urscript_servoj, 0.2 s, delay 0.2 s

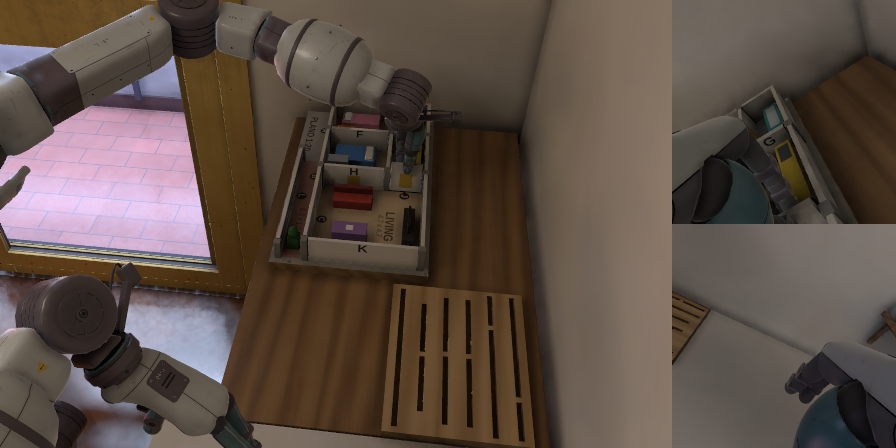R joints 124 43 -76 127 62 -98 81, 651 -74 250, 0 -1 -100, 100 -5 0, 119, tips 21 -14 152, 30 130 154, 6 130 155. L joints 137 70 -117 76 68 -90 112, 710 750 81, 2 -9 -100, 25 -96 9, 2, tips 22 -45 153, 30 -67 155, 6 -69 154. Torso joints 357. Base. Camera 947 -425 1042, -23 68 -70, 95 33 0
servoj([2.1570, 0.7569, -1.3272, 2.2146, 1.0820, -1.7053, 1.4145]) # right
rq_move(0) # right
set_thumb([0.021, -0.014, 0.152]) # right
set_index([0.030, 0.130, 0.154]) # right
set_middle([0.006, 0.130, 0.155]) # right
servoj([2.3983, 1.2187, -2.0506, 1.3317, 1.1946, -1.5653, 1.9614]) # left
rq_move(250) # left
set_thumb([0.022, -0.045, 0.153]) # left
set_index([0.030, -0.067, 0.155]) # left
set_middle([0.006, -0.069, 0.154]) # left
set_torso([0.357])
set_base([0.000, 0.000, 0.0000])

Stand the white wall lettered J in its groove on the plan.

servoj([2.3882, 1.2193, -2.0491, 1.3274, 1.1925, -1.5535, 1.9573]) # left
rq_move(255) # left
set_thumb([0.025, -0.067, 0.145]) # left
set_index([0.029, -0.050, 0.148]) # left
set_middle([0.006, -0.063, 0.151]) # left
set_base([0.000, 0.000, -0.0003])
